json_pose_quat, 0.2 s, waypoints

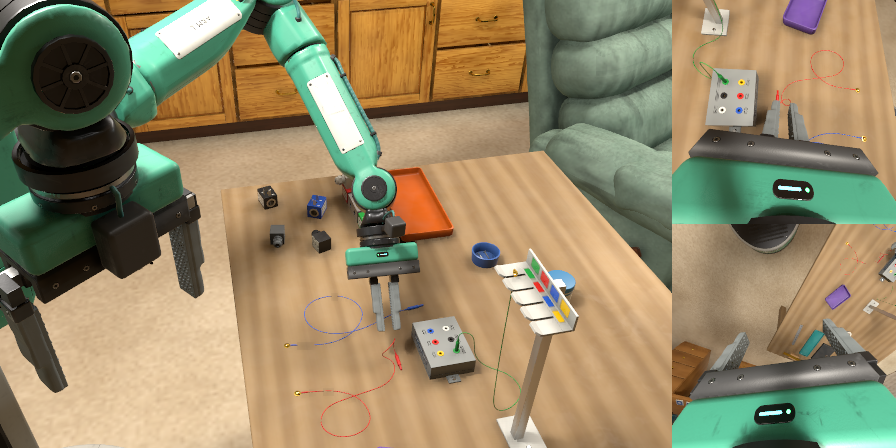R 496 63 452, 0 0 -100, 0 100 0, 110. L 428 503 57, 51 -45 -74, -70 -71 -5, 13. Camera 832 -90 797, -52 60 -61, 76 65 -1
{"right": {"position": [0.496, 0.063, 0.452], "rotation": [0.001, 0.000, -1.000, 0.001], "gripper": 0.110}, "left": {"position": [0.428, 0.503, 0.057], "rotation": [0.116, 0.859, -0.361, 0.345], "gripper": 0.013}}

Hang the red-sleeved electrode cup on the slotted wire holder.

{"right": {"position": [0.497, 0.064, 0.452]}, "left": {"position": [0.425, 0.491, 0.060], "rotation": [0.109, 0.836, -0.437, 0.315]}}
